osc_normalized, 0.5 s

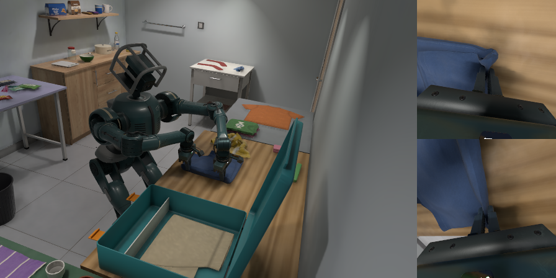R 372 46 809, -5 21 -98, 28 -93 -21, 8. L 553 99 807, -3 20 -98, 17 -96 -20, 7. Base. Camera 1218 -993 1646, -52 73 -45, 79 61 9

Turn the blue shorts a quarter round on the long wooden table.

[0.002, 0.000, 0.313, 0.000, 0.000, 0.000, 0.92, 0.000, 0.002, 0.314, 0.000, 0.005, -0.004, 0.89, 0.000, 0.000, 0.000]
